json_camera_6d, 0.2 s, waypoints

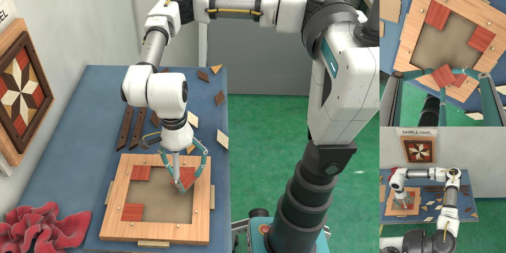R -15 144 905, 10 75 65, 12 -66 75, 57, tips 0 -35 199, 29 17 199, -31 18 199. Base. Camera 799, -2 -72 -70
{"arm": {"position": [-0.015, 0.144, 0.905], "rotation": [-0.987, -0.001, 0.158, 0.120, -0.656, 0.745], "gripper": 0.057, "thumb": [0.000, -0.035, 0.199], "index": [0.029, 0.017, 0.199], "middle": [-0.031, 0.018, 0.199]}, "base": [0.000, 0.000, 0.000]}

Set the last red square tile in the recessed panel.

{"arm": {"position": [-0.017, 0.169, 0.880], "rotation": [-0.987, 0.159, -0.002, -0.106, -0.647, 0.755], "gripper": 0.042, "thumb": [0.000, -0.028, 0.198], "index": [0.021, 0.013, 0.197], "middle": [-0.022, 0.011, 0.197]}, "base": [0.000, 0.000, 0.000]}
